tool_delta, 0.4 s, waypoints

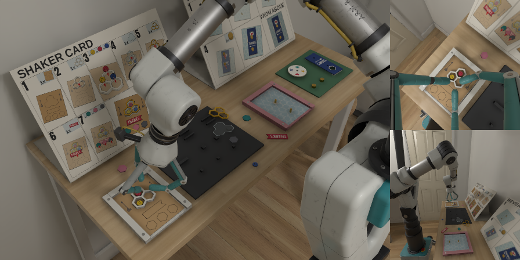R -124 765 566, -30 95 2, 56 16 81, 23, tips 0 -18 167, 15 9 167, -16 9 167. Camera 808, 0 71 71, 100 0 0

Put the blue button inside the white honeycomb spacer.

R467576446527547520501t500500500i500500500m500500500
